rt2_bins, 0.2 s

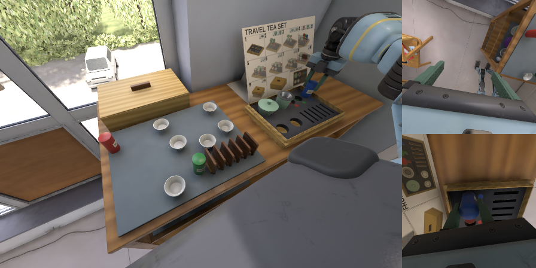R 447 -750 77, -2 0 -100, -99 -12 2, 38. L 445 380 293, 0 0 -100, 0 -100 0, 110. Base. Head -30 51. Camera 195 -38 441, 55 -32 -78, -50 -87 0

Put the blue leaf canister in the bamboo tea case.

0 127 128 121 128 128 128 254 128 128 128 128 128 128 0 128 128 128 128 128
